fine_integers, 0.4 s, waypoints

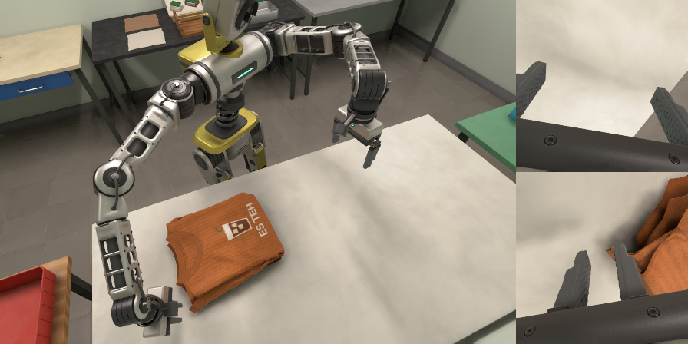R 358 -601 68, 5 25 -97, -71 69 15, 26. L 513 -14 351, 3 1 -100, -95 30 -3, 110. Base. Camera 675 -566 912, -43 46 -78, 76 65 -4
35828,-60111,6782,-11425,27540,3272,2577,51349,-1415,35109,-18399,25048,-113,11000,0,0,0

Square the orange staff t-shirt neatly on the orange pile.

35809,-60094,5409,-15200,25362,3411,2577,51338,-1440,35120,-18417,25037,-142,11000,-7,-4,-3
